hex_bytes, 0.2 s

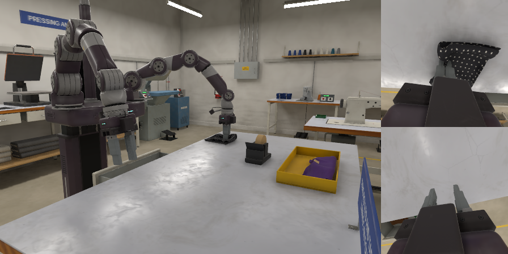R -188 230 732, 16 98 -11, -59 0 -81, 44. L 195 320 1401, -1 100 -2, -58 -2 -82, 6. Base. Camera 1195, 0 19 98, 100 0 0

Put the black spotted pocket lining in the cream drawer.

80080080080080080087A8008008008037F7800F1D800800800
